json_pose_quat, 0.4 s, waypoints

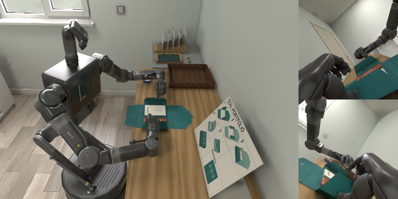R 448 74 65, -28 76 -59, -21 55 81, 39, tips 14 10 124, 15 84 125, 6 44 75, -10 40 66, -21 39 60. L 407 321 75, 27 -72 -64, -23 60 -77, 46, tips 15 -16 124, 21 -77 125, 4 -77 125, -13 -78 121, -27 -80 110. Base. Camera 771 -752 907, -30 74 -61, 93 38 1
{"right": {"position": [0.448, 0.074, 0.065], "rotation": [0.079, 0.159, -0.877, -0.446], "gripper": 0.039, "thumb": [0.014, 0.010, 0.124], "index": [0.015, 0.084, 0.125], "middle": [0.006, 0.044, 0.075], "ring": [-0.010, 0.040, 0.066], "little": [-0.021, 0.039, 0.060]}, "left": {"position": [0.407, 0.321, 0.075], "rotation": [0.076, -0.167, 0.891, -0.416], "gripper": 0.046, "thumb": [0.015, -0.016, 0.124], "index": [0.021, -0.077, 0.125], "middle": [0.004, -0.077, 0.125], "ring": [-0.013, -0.078, 0.121], "little": [-0.027, -0.080, 0.110]}, "base": [0.000, 0.000, 0.000]}

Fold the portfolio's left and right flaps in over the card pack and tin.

{"right": {"position": [0.442, 0.093, 0.075], "rotation": [0.080, 0.160, -0.877, -0.447], "gripper": 0.037, "thumb": [0.015, 0.012, 0.124], "index": [0.015, 0.085, 0.125]}, "left": {"position": [0.413, 0.310, 0.077], "rotation": [0.074, -0.163, 0.891, -0.417], "gripper": 0.045, "thumb": [0.015, -0.017, 0.124], "ring": [-0.013, -0.077, 0.121]}}
